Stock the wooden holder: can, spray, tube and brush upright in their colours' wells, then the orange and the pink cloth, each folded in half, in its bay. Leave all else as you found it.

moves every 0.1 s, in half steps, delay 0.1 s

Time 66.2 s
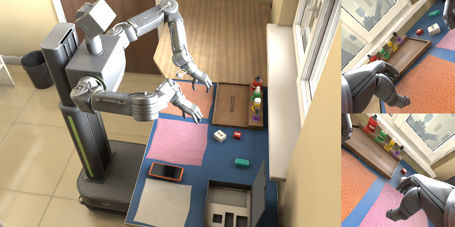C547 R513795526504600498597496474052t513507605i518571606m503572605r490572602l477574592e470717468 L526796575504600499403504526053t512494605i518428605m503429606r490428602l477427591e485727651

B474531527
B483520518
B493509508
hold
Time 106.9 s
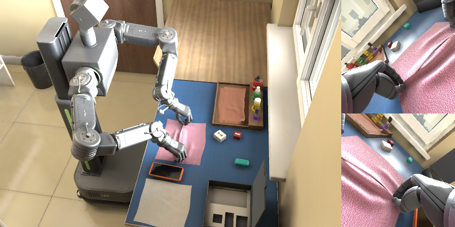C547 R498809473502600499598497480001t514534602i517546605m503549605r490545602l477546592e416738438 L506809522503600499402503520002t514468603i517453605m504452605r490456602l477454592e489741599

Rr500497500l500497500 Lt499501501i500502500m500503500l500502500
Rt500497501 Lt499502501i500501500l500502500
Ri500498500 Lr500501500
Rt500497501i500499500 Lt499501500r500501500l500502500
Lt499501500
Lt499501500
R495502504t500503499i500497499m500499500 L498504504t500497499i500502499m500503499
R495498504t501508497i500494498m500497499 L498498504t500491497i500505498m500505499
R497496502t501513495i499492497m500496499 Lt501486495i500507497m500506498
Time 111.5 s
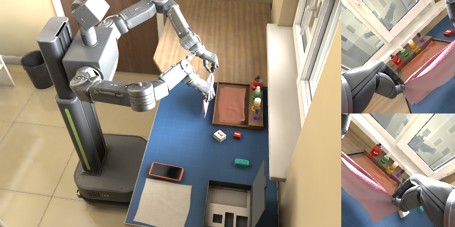C547 R538779534513599497598487482000t513534603i519544606m504546605r490539602l477541592e468721478 L547779582513599498402513518000t514467603i518455606m504457605r490461602l476460592e482721650

R591542479497500485500 L590542482497500485500e530538446
R581548479497500485500 L580546481498500487500
R576550479497500485500 L574550483498500487500
R573552482498500487500 L572552483498500487500m500505498
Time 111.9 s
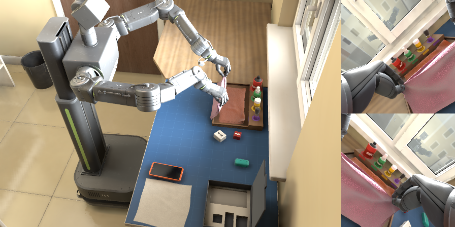C547 R553786532520598496596480483000t513534603i519544606m504545605r490539602l477541592e472728484 L562786580520598497404520518000t514467603i518455606m504457605r490461602l476460592e487727642

R572554480498500487500 L570552481498500487500
R572554480498500487500 L570552481498500487500i499510496
R569554480498500487500 L569552482498500487500
R565550480498500487500 L564550483498500487500t500486495
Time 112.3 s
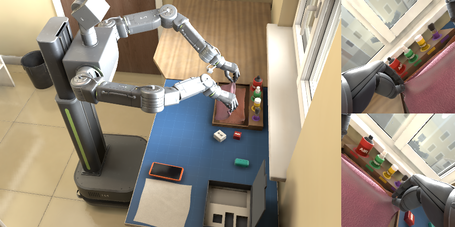C547 R565794530526596495595474483000t513534603i519544606m504545605r490539602l477541592e475737490 L574794577526596496405526518000t514467603i517455606m503457605r490461602l476460592e490735634

R558546481496500488500 L555544485496500488500e511554433
R539532486 L538530487e506536446
R522518489498500494500
hold
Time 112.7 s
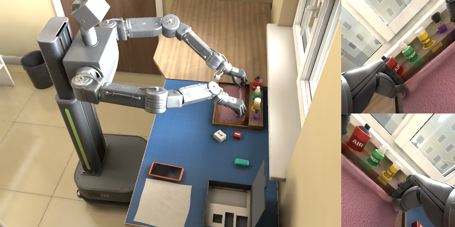C547 R574801528531595494593469483000t513534603i519544606m504545605r490539602l477541592e476743497 L583801576531595495407531517000t514467604i517454606m503457605r490461602l476460592e491741626

hold
hold
hold
hold
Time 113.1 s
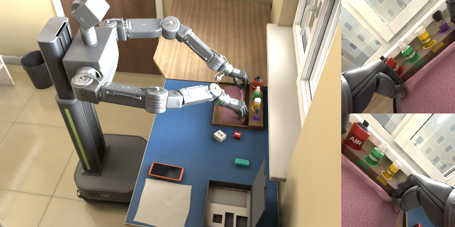C547 R575802527532595494593468483000t513534603i519544606m504545605r490539602l477541592e476744497 L583802575532595494407532517000t514467604i517454606m503457605r490461602l476460592e491742626

R496498498
L496498498
hold
L496498498
L496498498
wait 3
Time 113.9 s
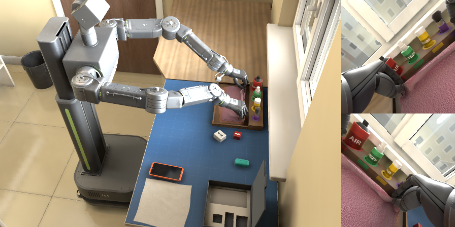C547 R575802527532595494593468483000t513534603i519544606m504545605r490539602l477541592e476744497 L583801575532595494407532517000t514467604i518454606m503457605r490461602l476460592e491742625

Li500511496
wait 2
Lm500505498
hold
R500498500t500505498i498497499m500502500r499506501l499505500 L500498500t499494498i499503498m500498500r499494501l498495501
R502496499t500493501i499509500m500510501r499514501l498514501 L502496499t498506500i499492500m500487501r499486501l498486501
R504496499t500485501i499516500m500514500r500520500l499519500 L504496499t498514501i499485500m501483501r499480500l500480500
R505494496t500483501i499518499m500514500l501515500 L504496499t498516501i500485500m501486500r500486499l502483499
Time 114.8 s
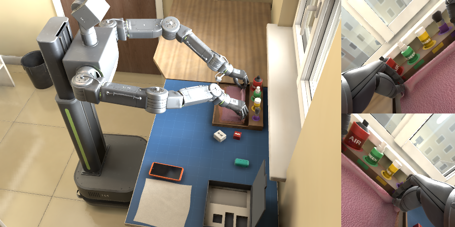C547 R575802527532595494593468483005t513531603i518548606m504551605r489548603l475550593e476744497 L584801575532595494407532517005t514469603i518451605m503451605r489452603l474451593e491742625

R506494498t500489501i499510500m500507500r501509499l501507499 L504496499i500491500m500492500r501492499l502491499
R504490499l501504499 L504490499t500504500r501495500l501496499
R502470499t500499500 L502470499t500501500
R493448500 L493448500r500498500
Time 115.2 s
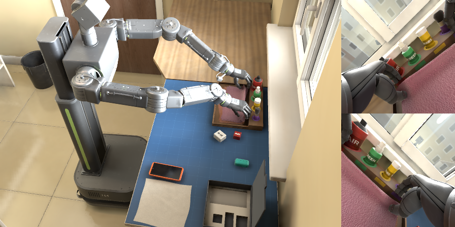C547 R577801527532595494593468483031t513517605i517561606m504561605r490561602l476561592e477744498 L585801575532595494407532517030t513482604i518439606m503440606r489440602l476438592e491741623

R472430505501500502500 L471428504
R445422510501500504500 L445420510501500504500
R413422516500500507500e480428435 L413422516502500506500e483428579
R388428519503500510500e471426429 L389428521503500510500e474426590
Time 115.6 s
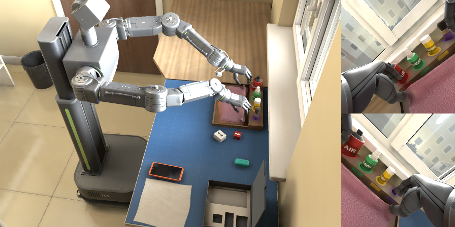C547 R572791528531595494593469483030t513518604i517561606m504561605r490561602l477562592e475736491 L581791575531595494407532517030t512482604i518439606m503440606r489439602l476437592e490733632

R373432522501500512500e468426432 L372432524501500512500e467430591
R366434523502500513500e464434437 L366436526502500513500e462436587
R364436524502500513500e464440447 L363436525502500513500e458442582
R369438523502500513500e464446454 L367440524502500513500e458450572
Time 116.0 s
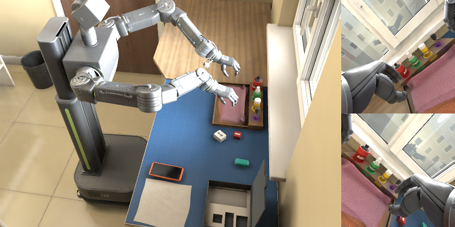C547 R554780531526596495595473483030t513518604i517561606m504561605r490561602l477562592e470724480 L562780579526596495405527517030t512482604i518439606m503440606r489439602l476437592e485722646

R386446520501500512500e470456465 L385448521504500512500e462456557
R409458514500500510500e478466476 L408458517503500510500
R443474509500500507500 L443474509
R469488505 L469486505
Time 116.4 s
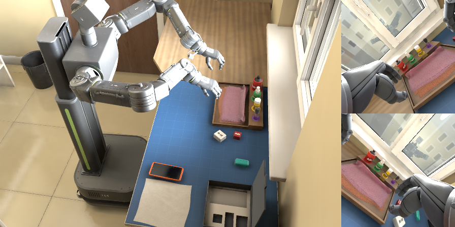C547 R535772534521598496596479483030t513518604i517561606m504561605r490561602l477562592e466718475 L544771582521598496404521517030t512482604i518439606m503440606r489439602l476437592e479716654

hold
L496498501
hold
hold
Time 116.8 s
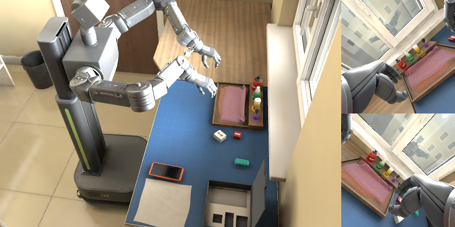C547 R534771534520598496596480482030t513518604i517561606m504561605r490561602l477562592e465718475 L542771582520598496404520517030t512482604i518439606m503440606r489439602l476437591e479716655

hold
hold
hold
R498498497
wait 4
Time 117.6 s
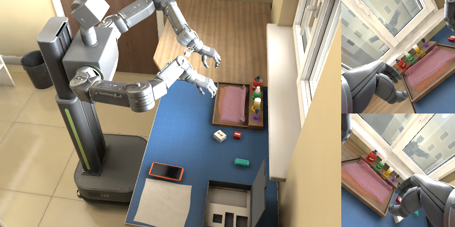C547 R534771534520598496596480482030t513518604i517561606m504561605r490561602l477562592e465718475 L542771582520598497404520517030t512482604i518439606m503440606r489439602l476437592e479716655

hold
hold
hold
hold
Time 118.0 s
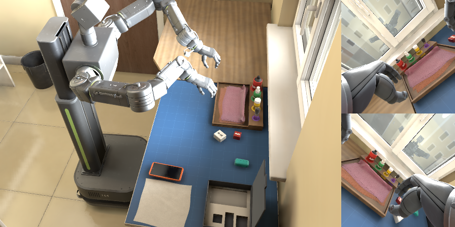C547 R534771534520598496596480482030t513518604i517561606m504561605r490561602l477562592e465718475 L542771582520598496404520517030t512482604i518439606m503440606r489439602l476437591e479716655

hold
hold
hold
hold
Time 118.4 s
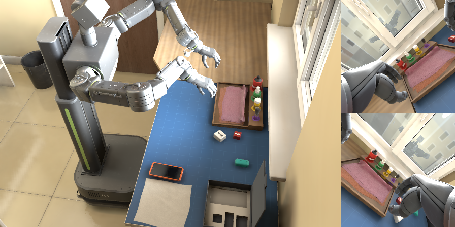C547 R534771534520598496596480482030t513518604i517561606m504561605r490561602l477562592e465718475 L542771582520598496404520517030t512482604i518439606m503440606r489439602l476437591e479716655

done
